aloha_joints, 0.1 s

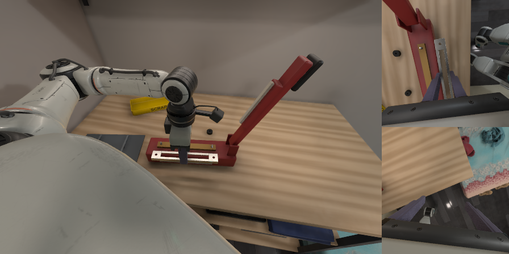R joints 114 46 -102 81 -75 97 -146, 518 -300 246, 0 0 -100, 0 -100 0, 128. L joints 71 64 -71 134 84 -97 14, 327 244 102, 1 0 -100, -81 -59 -1, 30. Torso joints 348. Base. Head 40 46. Camera 132 52 518, 53 45 -72, 64 -77 0
[1.234, 1.121, -1.244, 2.340, 1.474, -1.687, 0.251, 0.24, 1.984, 0.804, -1.786, 1.413, -1.304, 1.701, -2.547, 1.00, 0.348, 0.000, 0.000, 0.000, 0.699, 0.800]

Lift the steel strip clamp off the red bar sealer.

[1.148, 1.098, -1.301, 2.394, 1.363, -1.634, 0.325, 0.20, 1.984, 0.804, -1.786, 1.413, -1.304, 1.701, -2.546, 1.00, 0.348, 0.000, 0.000, 0.000, 0.699, 0.800]
